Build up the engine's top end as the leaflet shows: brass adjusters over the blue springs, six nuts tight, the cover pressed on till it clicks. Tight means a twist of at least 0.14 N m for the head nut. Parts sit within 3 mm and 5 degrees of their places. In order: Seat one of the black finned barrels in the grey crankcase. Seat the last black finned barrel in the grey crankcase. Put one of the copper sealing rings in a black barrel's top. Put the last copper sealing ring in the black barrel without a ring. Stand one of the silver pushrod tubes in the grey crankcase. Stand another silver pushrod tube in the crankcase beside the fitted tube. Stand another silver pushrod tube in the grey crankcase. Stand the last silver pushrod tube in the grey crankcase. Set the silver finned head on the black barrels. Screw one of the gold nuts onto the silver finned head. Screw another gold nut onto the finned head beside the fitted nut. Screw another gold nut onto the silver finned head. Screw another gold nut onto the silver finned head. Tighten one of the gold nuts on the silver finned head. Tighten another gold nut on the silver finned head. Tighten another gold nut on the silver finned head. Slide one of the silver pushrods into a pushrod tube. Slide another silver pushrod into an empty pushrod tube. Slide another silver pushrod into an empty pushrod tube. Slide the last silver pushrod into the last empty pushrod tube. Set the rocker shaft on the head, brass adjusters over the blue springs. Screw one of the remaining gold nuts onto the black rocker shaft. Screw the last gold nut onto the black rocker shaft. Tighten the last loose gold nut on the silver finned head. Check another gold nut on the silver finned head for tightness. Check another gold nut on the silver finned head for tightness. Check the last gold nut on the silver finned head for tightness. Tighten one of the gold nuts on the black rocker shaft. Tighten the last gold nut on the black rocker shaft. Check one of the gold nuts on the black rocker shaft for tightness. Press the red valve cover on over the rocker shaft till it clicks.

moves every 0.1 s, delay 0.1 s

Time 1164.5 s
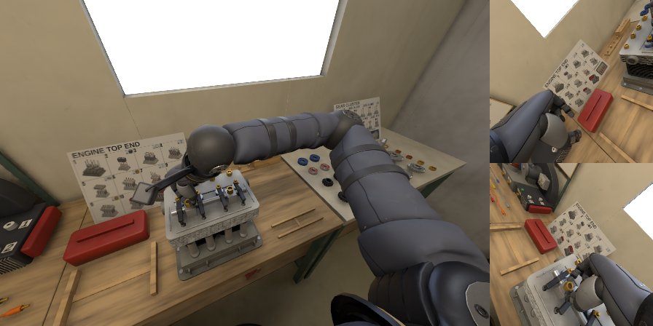C539 R466583315499600500422499562006t510532623i516562626m506545562r490543556l478542551e557545337 L376566289500600500497500400015t514474625i515433626m506456574r490460566l479461560e368549192 E477539

Rt502492500i500507500m500499503r500498502l500499502
Rt503493501i499507500m500499506r500499504l500499503
Rt503496501i499503500m500500506r500497504l501498505
Rt502499501m500500506r500499505l500499503
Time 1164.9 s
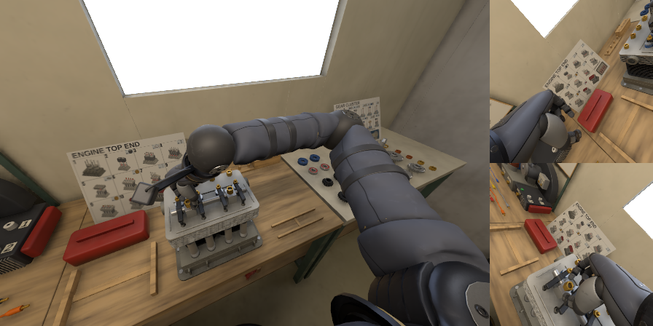C539 R466583315499600500422499562016t513525624i516569625m506544567r490542559l478541554e557545337 L376566289500600500497500400015t514474625i515433626m506456574r490460566l479461560e368549192 E477539

Rm500500506r500500504l500500503
Rm500499504r500500504l500500502
Rm500500502r500500502
Rm500500501r500500502l501500501
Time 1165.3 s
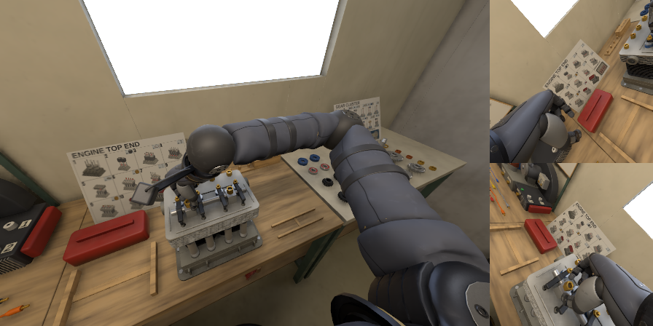C539 R466583315499600500422499562016t514525624i515569625m507543573r490541564l478540558e557545337 L376566289500600500497500400015t514474625i515433626m506456574r490460566l479461560e368549192 E477539

Rr500500502l501500501
Le500496498
R502493501500500499500l500499501
R503484503500499499500
R507483505500494499500
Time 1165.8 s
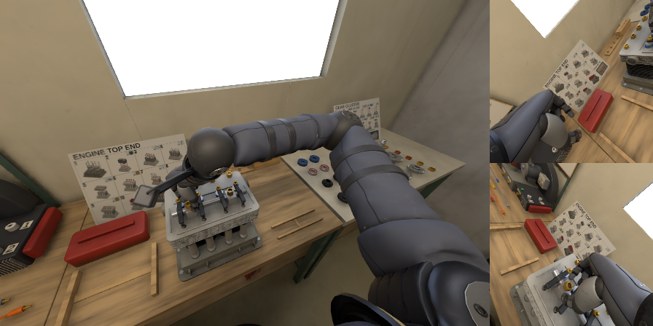C539 R466583315499600500422500562016t514525624i515569625m507543574r490540566l479540559e557545337 L376567289500600500497500400015t514474625i515433626m506456574r490460566l479461560e368550191 E477539

R513490506500486499500
R516496507500482500500
R518499508500481500500
R517500507500481500500
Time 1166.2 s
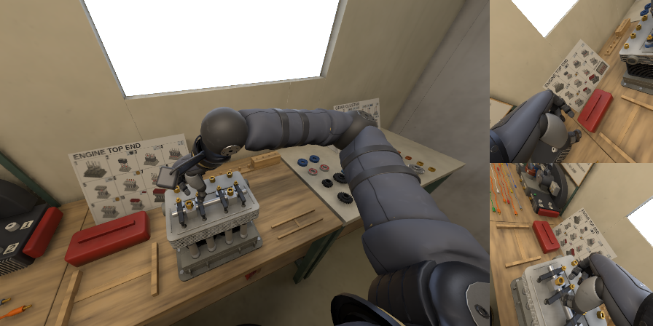C539 R470579317500600500412500548016t514525624i515569625m507543574r490540566l478539559e566546336 L376567289500600500497500400015t514474625i515433626m506456574r490460566l479461560e368550191 E477539

R516500507500481500500i500501500
R516499507500481500500i499500500
R516499507500481500500
R517500508500481500500
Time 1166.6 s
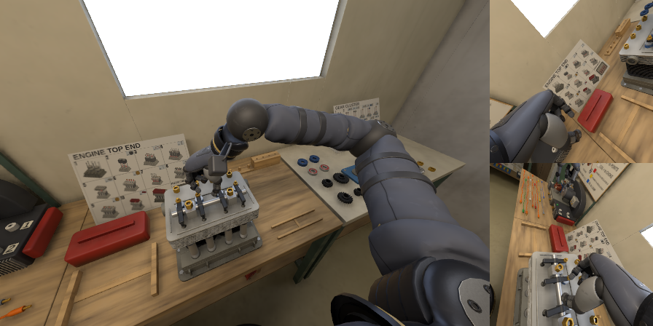C539 R478578320501600500402500521016t514525624i515569625m507543574r490540566l478539559e577550334 L376567289500600500497500400015t514474625i515433626m506456574r490460566l479461560e368550191 E477539

R517500508500481499500
R516500507500481499500
R516500507500481500500
R516501507500481500500e510505496
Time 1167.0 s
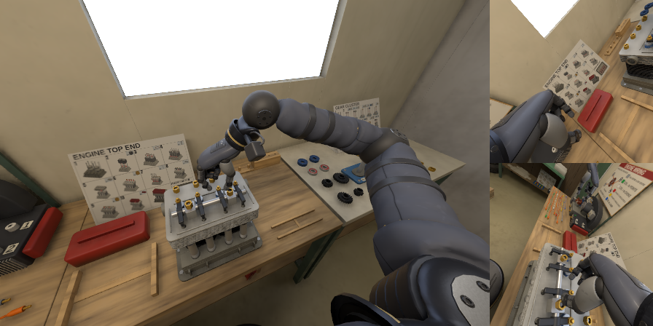C539 R485578324501600501400501493016t514525624i515569625m507543574r490540566l478539559e583554331 L375567289500600500497500400015t514474625i515433626m506456574r490460566l479461560e368550191 E477539

R516503507500481500500e507503497
R513509506500485499500
R508516503500491499500
R503515501
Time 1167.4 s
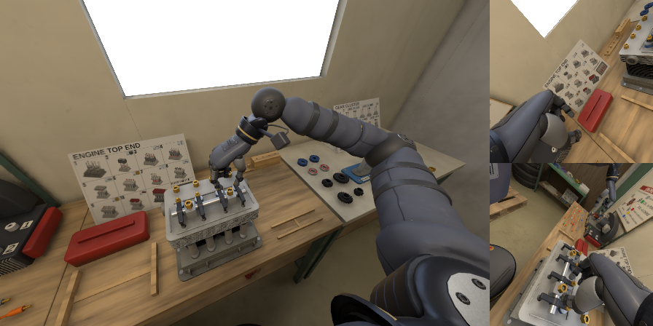C539 R491580327501600501406501467016t514525624i515569625m507543574r490540566l478539559e587556330 L375567289500600500497500400015t514474625i515433626m506456574r490460566l479461560e368550192 E477539

hold
hold
hold
hold
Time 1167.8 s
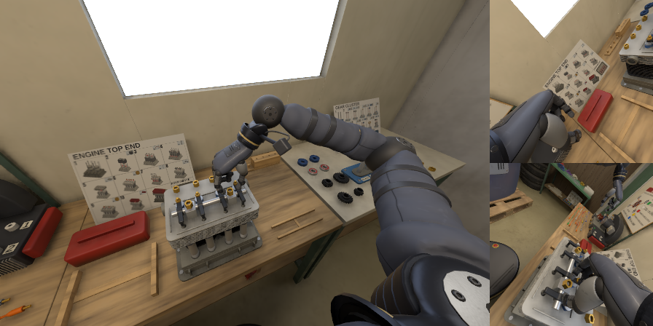C539 R492584327501600501407501464016t514525624i515569625m507543574r490540566l478539559e588558329 L376567289500600500497500400015t514474625i515433626m506456574r490460566l479461560e368549192 E477539

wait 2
R500500500500512500500t501501500
R500500500501524501500t501506499i501495499r500500499
R501500500501528501500t500501500i500499500r500499500
R500500499500527500500t500499500r500499500
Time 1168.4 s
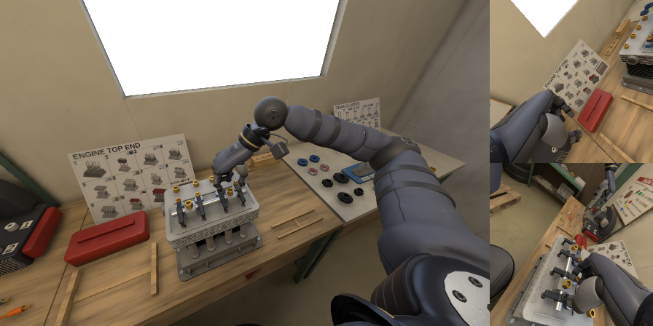C539 R492584327501600501402501481014t515527624i515568625m507543574r490540566l478539559e591557328 L376567289500600500497500400015t514474625i515433626m506456574r490460566l479461560e368549191 E477539

R500500500500517500500r500500501
Rr500501500
R500500500
hold
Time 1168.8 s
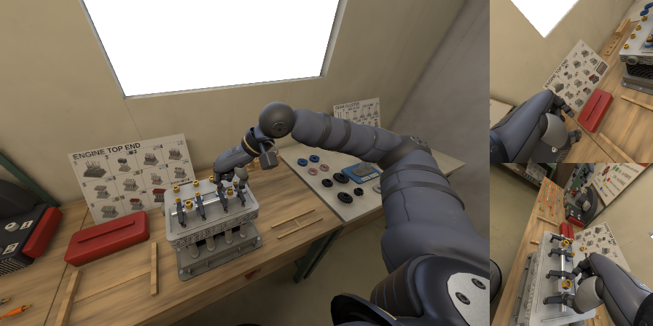C539 R492584327501600501400501506014t515526624i515568625m507543574r490540566l478539559e593556327 L376567289500600500497500400015t514474625i515433626m506456574r490460566l479461560e368549192 E477539

hold
R499500499500500501500
R499500498499501501500t500504500i500497500
R499500498i500496500
R500500499t500504500i500496500
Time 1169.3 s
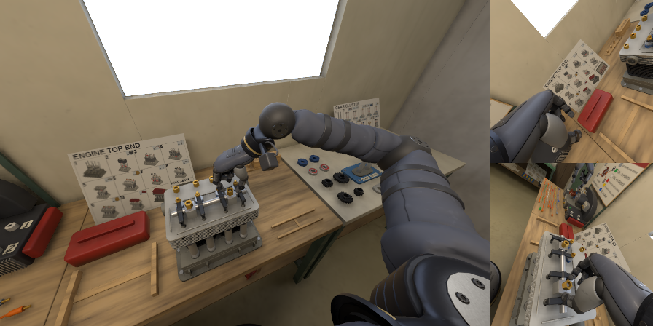C539 R492584326500600501400500507014t515527624i515568625m507543574r490541566l478539559e593556327 L376567289500600500497500400015t514474625i515433626m506456574r490460566l479461560e368549192 E477539

Rt500504500i500495500
Ri501495500
Rt500504500i501495500
Rt500504500i500501500
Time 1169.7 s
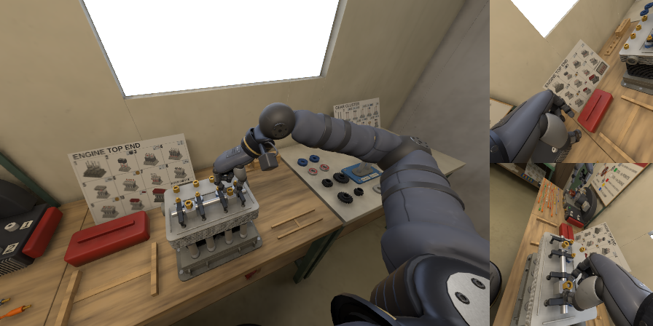C539 R492584326500600500400500507006t515531624i515563626m507543574r490541566l478539559e593556327 L376567289500600500497500400015t514474625i515433626m506456574r490460566l479461560e368549192 E477539

Rt500506498i501492497
Rt502522491i504475490m500500498r500500498l501500498
Rt505536481i508462479m500500497r500500497
Rt506540477i509459474m500500497r500500497l501501497
Ri509459475m500500497r500500497
Rm500500497r500500497l500500498
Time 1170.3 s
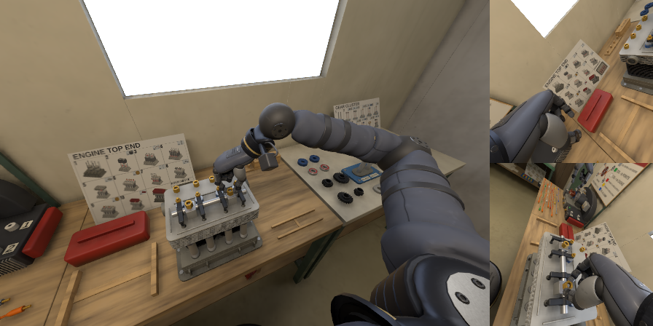C539 R492584326500600500400500507002t515535624i516560625m507544571r490540563l479539557e593556327 L376567289500600500497500400015t514474625i515433626m506456574r490460566l479461560e368549192 E477539

Rm500500497r500500497l500500498
Rm500500497r500500497l500500498
hold
Rm500500497r500501497l500501498
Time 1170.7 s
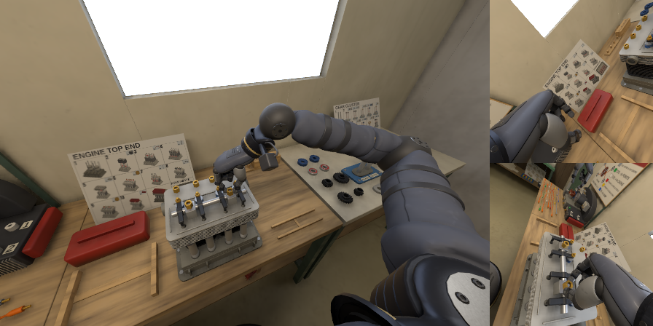C539 R492584326500600500400500507001t515536623i516561625m507544567r490540559l479540554e593556327 L376567289500600500497500400015t514474625i515433626m506456574r490460566l479461560e368549192 E477539

R500500500500501500500
R500499500500506500500
R500499500500512500500m500501498r499501499l500501499
R500500500500515500500
